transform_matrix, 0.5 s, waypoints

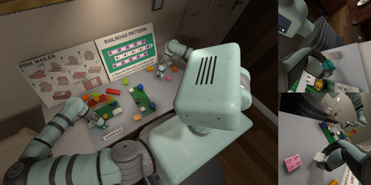R 451 -219 65, 0 0 -100, -38 93 0, 26, tips 13 19 104, 18 57 105, 3 58 105. L 309 287 64, 0 0 -100, 76 65 0, 26, tips 12 -18 104, 17 -57 105, 3 -57 105. Base. Camera 35 232 798, 42 -28 -86, -50 -86 4
right matrix: -0.925 -0.379 -0.001 0.451 -0.379 0.925 -0.003 -0.219 0.002 -0.003 -1.000 0.065; gripper: 0.026; thumb: 0.013 0.019 0.104; index: 0.018 0.057 0.105; middle: 0.003 0.058 0.105
left matrix: -0.652 0.758 -0.003 0.309 0.758 0.652 -0.003 0.287 0.000 -0.004 -1.000 0.064; gripper: 0.026; thumb: 0.012 -0.018 0.104; index: 0.017 -0.057 0.105; middle: 0.003 -0.057 0.105
base: 0.000 0.000 0.000

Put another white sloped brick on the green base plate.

right matrix: -0.961 -0.276 -0.003 0.443 -0.276 0.961 -0.007 -0.148 0.005 -0.006 -1.000 0.086; gripper: 0.011; thumb: 0.015 0.037 0.099; index: 0.017 0.045 0.102; middle: 0.004 0.052 0.103
left matrix: -0.652 0.758 -0.003 0.309 0.758 0.652 -0.003 0.287 0.000 -0.005 -1.000 0.064; gripper: 0.011; thumb: 0.014 -0.039 0.098; index: 0.017 -0.044 0.101; middle: 0.004 -0.049 0.103
